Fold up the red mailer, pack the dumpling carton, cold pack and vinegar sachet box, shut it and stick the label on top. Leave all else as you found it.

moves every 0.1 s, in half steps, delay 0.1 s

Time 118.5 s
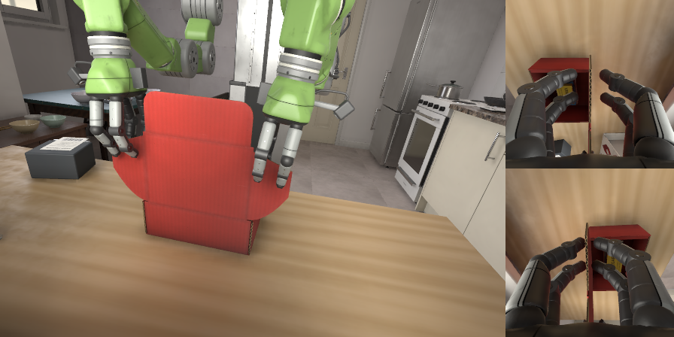C524 R449542360509599495523503597008t519489647i518512646m482509647r482488646e452505437 L513542347488599499479497402027t519519646i518476646m482476646r482523646e540506418

R500500502i500496500r500505500 Lt500496500i500504500m500504500r500496500
Ri500496500m500499499r500499500 Lt500496500i500504500m500504500r500496500
Ri500496500m500499499 Lt500496500i500504500m500504500r500496500
Rt500506498i500493497m500490496r500509496 L500500502t500496500i500504500m500504500r500496500
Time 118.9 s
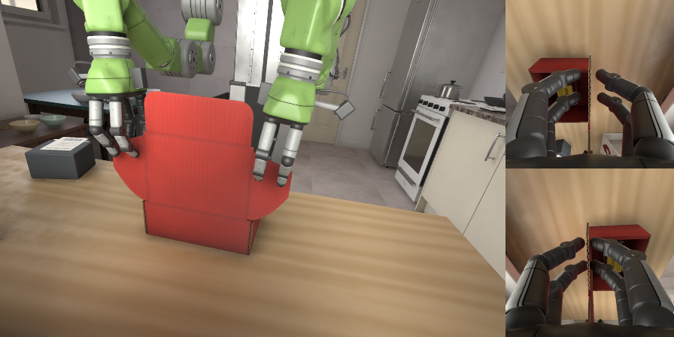C524 R449542360509599495523503597005t519487646i518508646m482506647r482490647e452505437 L513542347488599499479497402017t519514646i518481646m482481646r482519646e540506418

Rt500517492i500478487m500474485r500527486 Lt500496500i500504500m500504500r500496500
Rt500526485i500467475m500462473r500539474 Lt500496500i500504500m500504500r500496500
Rt500527483i500465472m500460468r500542470 Lt500496500i500504500m500504500r500496500
Rt500526484i500465473 Lt500496500i500504500m500504500r500496500
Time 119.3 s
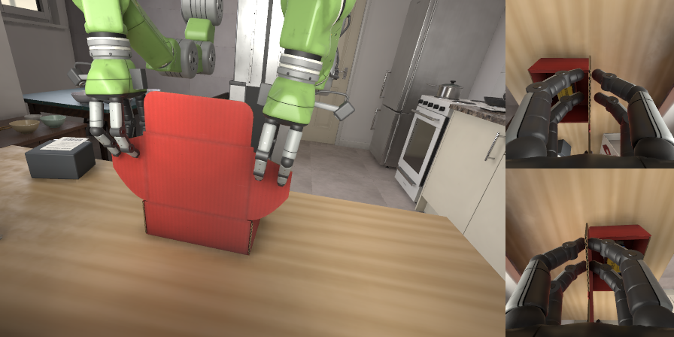C524 R449543360509599495523503597000t519491645i518504645m482504646r482491646e452505437 L513543347488599499479497402008t519509646i518485646m482486646r482514646e540506418

Rr500540471 Lt500496500i500504500m500504500r500496500
Rt500525485 Lt500501500i500504500m500504500r500496500
Lt500501500i500504500m500504500r500496500
L502496504i500499500m500504500r500496500
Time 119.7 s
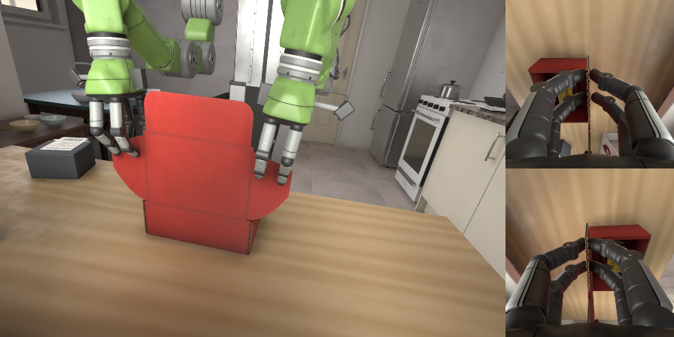C524 R449543360510599495523503597000t519491645i518503644m482504646r482492646e452505437 L513543347488599499479497402001t519506647i518489647m482490646r482509646e540506418

Lm500504500r500501500
L502498504t500493497i500510496m500508496r500491496
L502498504t500482490i500526486m500524486r500475486
Lt500473483i500538475m500536474r500462474
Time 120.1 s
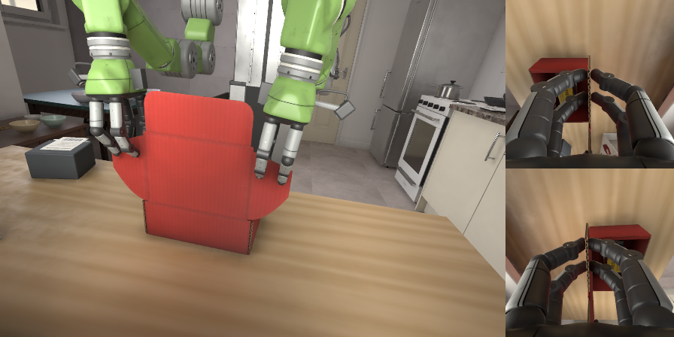C524 R449542360510599495523503597000t519491645i518503644m482504646r482492646e452505437 L513543347488599500479497402001t519507647i518490646m482493647r482509646e540506418

Lt500472481i500539472m500538471r500461470
Lr500462471
Li500538473
Ri500466474m500460468 L500496502500498500500r500462472
L500496504500496500500
R500498506500510500500 L502496508502486500500e500496500
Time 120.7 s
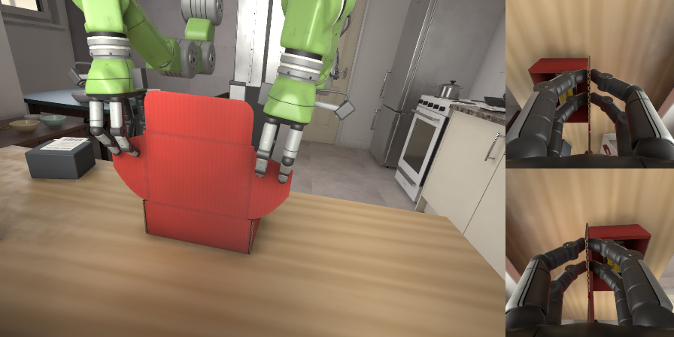C524 R449542360510599495523503597000t519491645i518503644m482504646r482492646e452505437 L513543347488599500479497402000t519505645i518493645m482494645r482506645e540506418

R502498510502524500500 L503496512502470500500
R505498516504542498500e502502508 L503498516504454500500
R509498520506560498500 L501498522508440500500
R511500524506572496500 L497498524508428502500
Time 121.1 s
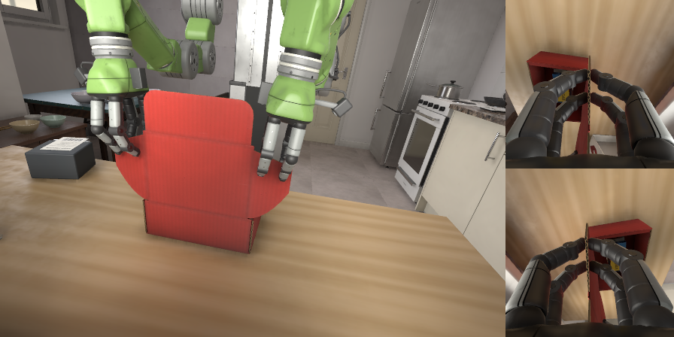C524 R449542362510599494537502593000t519491645i518503644m482504646r482492646e452505438 L513542349489599499498499400000t519505645i518493645m482494645r482506645e540507419

R515500523506576496500 L495498526506424502500
R517500523504578496500 L493500528506422502500
R521500521504578496500 L489498529506422504500
R523502519502578494500 L487500527504420506500
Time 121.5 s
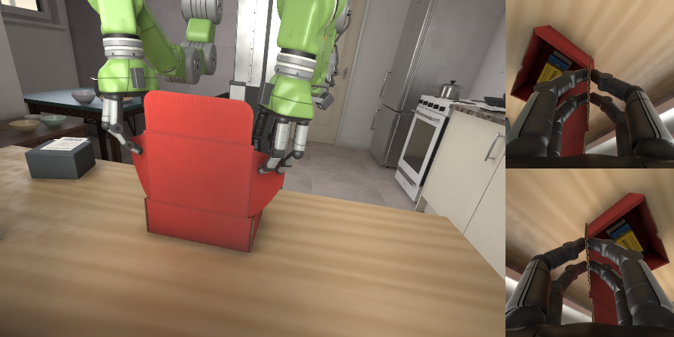C524 R452542366509599492579498561000t519491645i518503644m482504646r482492646e453510442 L512543353488599497548503412000t519505645i518493645m482493646r482505645e540511423

R523502517500578492500 L485500525502420506500
R525504517498576492500i500466475r500540470 L483502525502424508500
R525504517496572492500 L483502525498428510500
R523508519490564492500 L485506525494436510500
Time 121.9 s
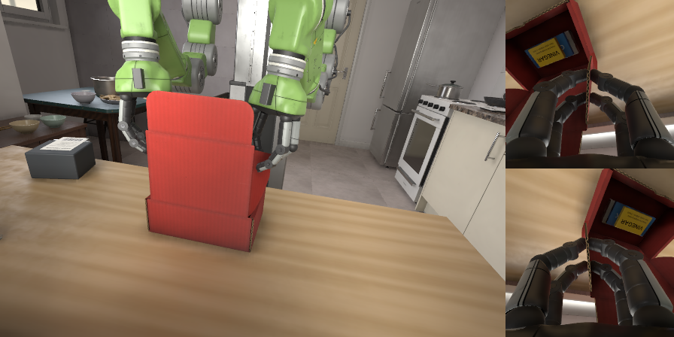C524 R457543369508599487599494512000t519491645i518503644m482504646r482492646e456517445 L509543358487599492587507450000t519505645i518493645m482493646r482505645e539517428

R519510519484550493500 L489508525489450513500
R515516523478534497500 L495512526482466511500t500473482i500538472m500538472r500464473
R511520528474518501500 L499516530474480509500
R509526532468508507500 L503522532468490505500
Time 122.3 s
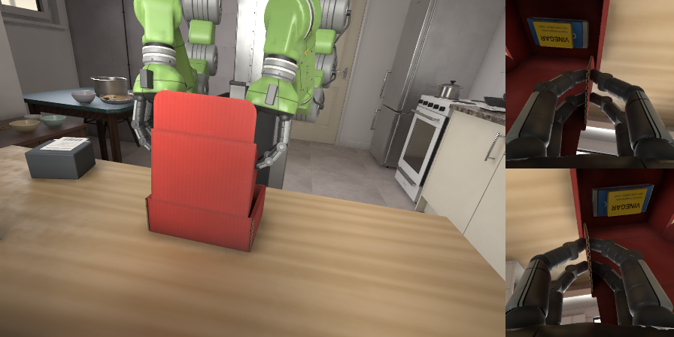C524 R460544372505596474596489476000t519491645i518504644m482504646r482492645e458528452 L507545362485596479598512484000t519505645i518493645m482493646r482505645e540529435

R508532534465502514500 L506528534462498502500
R508538534461500518500 L506534534458500500500
R505542532461500518500 L505536532456500498500
R505544526461500518500 L505538526458498498500
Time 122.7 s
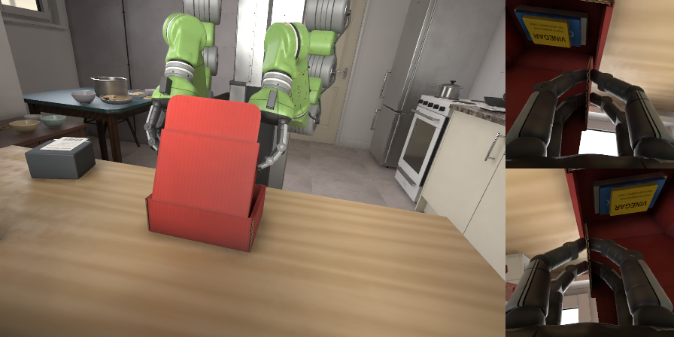C524 R462549378495586450597491475000t519491645i518503644m482504646r482492645e460541470 L508549368484587453598510485000t519505645i518493645m482493645r482505645e544542452

R503544522463502516500 L505540522458498500500
R501544518465500514500e491514570 L505538518462500500500r500465474e567474615
R501542514467498514500t500524486i500467476m500459467r500539472 L505538516464502502500e563470599
R501540512469498511500 L505534512466502502500
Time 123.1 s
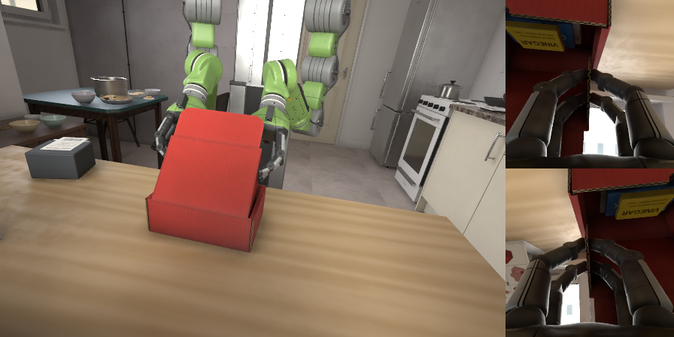C524 R463555382486569429597496476000t519491645i518503644m482504646r482493645e459548493 L509555373485570430599505483000t519505645i518493645m482493645r482505645e555547474

R500534510476498507500 L503528512474502503500
R500522504486498503500e490482541 L500516506486500503500
L500510500494500502500e509498512
hold
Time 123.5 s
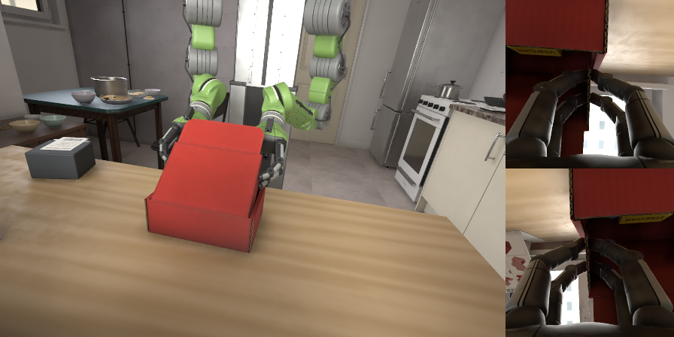C524 R463559384483554418598497478000t519491645i518503644m482504646r482492645e456549506 L509560375483555418598504482000t519505645i518493645m482493645r482505645e564544486

L500504498
hold
hold
Rt500519490i500474483m500467477r500532480 Lt500479487i500531480m500530481r500472483
Rt500507497i500490495m500487494r500512495 Lt500492496i500512495m500511495r500490495
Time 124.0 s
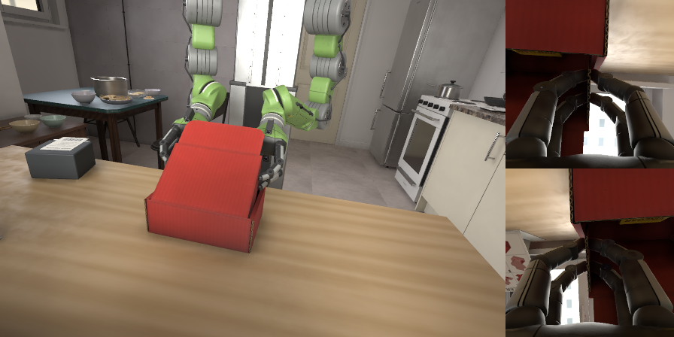C524 R463560384483553417598497478000t519491645i518503644m482504646r482492645e455549507 L509560374482554418598504481000t518505645i518493645m482493645r482505645e564544487

Rt500499500i500501500m500500501r500500501 Lt500501500i500499500m500500501r500500501
R500508498t500499500i500501500m500501500r500499500 Lt500501500m500499500r500501500
Rt500499500i500502500m500501500r500499500 Lt500501500i500498500m500499500r500501500
Rt500499499i500502500m500501499r500498499 Lt500501499i500498499m500499499r500501499
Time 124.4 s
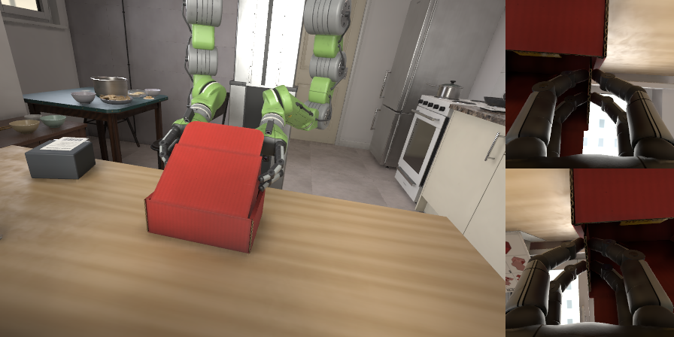C524 R463560384483554417598497478001t519488646i518505645m482507647r482490646e455549507 L509561375482554418598504482001t518508646i518491646m482491646r482507646e564544487

Rt500495499i500508500m500506499r500494499 Lt500505499i500494500m500495500r500505500
R500500500500500500500t500486500i500515501m500518499r500486500 Lt500513499i500488500m500487500r500514500
Rt500481501i500520501m500522500r500482500 Lt500520500i500484501m500483501r500519501
Rt500488502i500516502m500516501r500487501 Lt500520501i500481501m500481501r500520501
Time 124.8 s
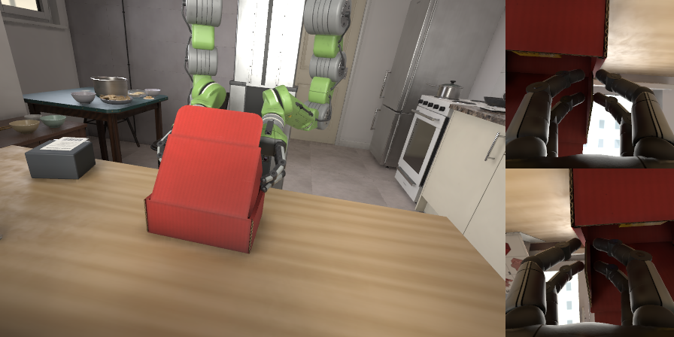C524 R463561384483554418598497478021t519478645i518515645m482517646r482481646e455549507 L509561374483554418598504482019t518518646i518483646m482483646r482516646e564544487

Rt500496501i500510501 Lt500517501i500481501m500482501r500519501
Lt500515500i500481500m500482500r500518500
Rt500501500 Lt500515500i500481500m500481500r500518500
Lt500512500i500486500r500514500
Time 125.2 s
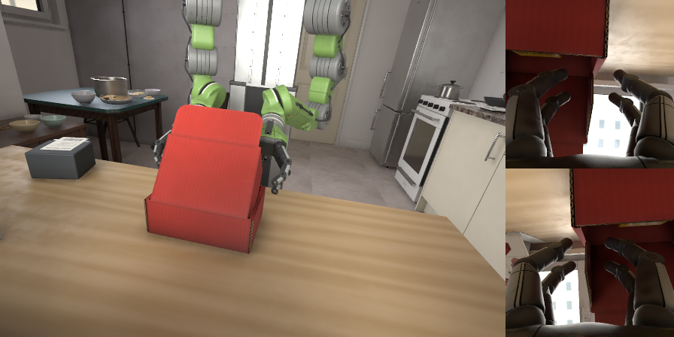C524 R463561384483554418598497478042t519470647i518528647m482528647r482471646e455549507 L509561374483554418598504482064t518541646i518460647m482461647r482539647e564544487

hold
hold
hold
hold
R502496506 L500496506
